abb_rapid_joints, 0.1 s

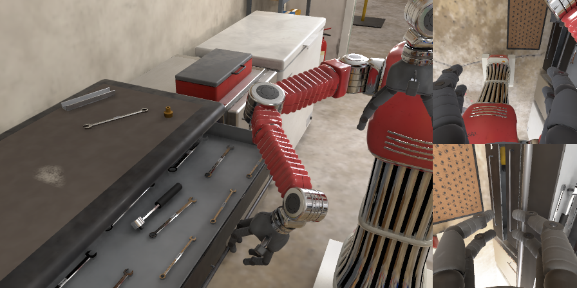R joints 98 34 -105 77 -113 99 -46, 621 -362 803, 1 -58 -82, 0 -82 58, 27, tips 18 -24 147, 18 19 146, -18 19 145, -18 -24 147. L joints 138 0 -97 69 -50 98 -20, 464 -83 1139, 0 0 -100, 0 -100 0, 126, tips 18 74 147, 18 -74 147, -18 -74 147, -18 74 147. Torso joints 321. Camera 1300 -103 1558, -77 -37 -52, -44 90 0
T_ROB_R: MoveAbsJ [97.8,34.4,-104.9,77.2,-112.5,99.5,-46.2], vmax, fine, tool0;
T_ROB_R: g_MoveTo 26.8;
T_ROB_R: Set_thumb [18.4,-23.6,146.9];
T_ROB_R: Set_index [18.4,19.3,145.6];
T_ROB_R: Set_middle [-18.4,19.3,145.4];
T_ROB_R: Set_ring [-18.4,-23.8,146.9];
T_ROB_L: MoveAbsJ [137.8,-0.5,-96.8,68.7,-50.3,98.2,-20.3], vmax, fine, tool0;
T_ROB_L: g_MoveTo 126.1;
T_ROB_L: Set_thumb [18.4,74.0,146.6];
T_ROB_L: Set_index [18.4,-74.0,146.6];
T_ROB_L: Set_middle [-18.4,-74.0,146.6];
T_ROB_L: Set_ring [-18.4,74.1,146.5];
Set_torso [320.8];

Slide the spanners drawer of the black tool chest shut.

T_ROB_R: MoveAbsJ [97.7,36.2,-109.4,76.3,-118.3,99.9,-47.6], vmax, fine, tool0;
T_ROB_R: g_MoveTo 34.6;
T_ROB_R: Set_index [18.4,26.7,147.2];
T_ROB_R: Set_middle [-18.4,26.7,148.0];
T_ROB_R: Set_ring [-18.4,-23.9,146.9];
T_ROB_L: MoveAbsJ [137.8,-0.6,-96.8,68.5,-50.3,98.3,-20.4], vmax, fine, tool0;
